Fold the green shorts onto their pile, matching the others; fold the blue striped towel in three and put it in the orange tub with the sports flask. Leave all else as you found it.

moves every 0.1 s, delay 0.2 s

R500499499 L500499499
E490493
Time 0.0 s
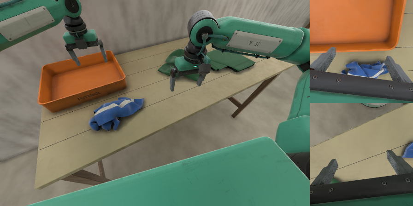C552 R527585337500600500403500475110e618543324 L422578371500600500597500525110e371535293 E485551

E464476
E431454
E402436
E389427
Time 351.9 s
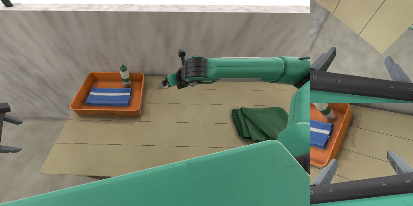C552 R516603362475579557591500540110e622556319 L360612294498598517543516411109e335553195 E488552

hold
hold
hold
hold
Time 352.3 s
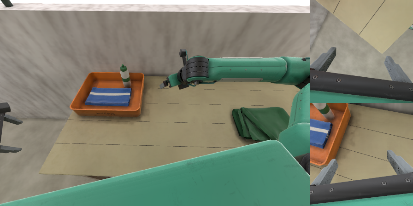C552 R517603362475579556592500540110e622556319 L360612294498598517543516411109e336553195 E488552

hold
hold
hold
hold
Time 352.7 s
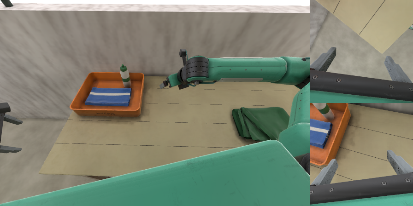C552 R517603362475579556592500540110e622556319 L360612294498598517543516411109e336553195 E488552

done
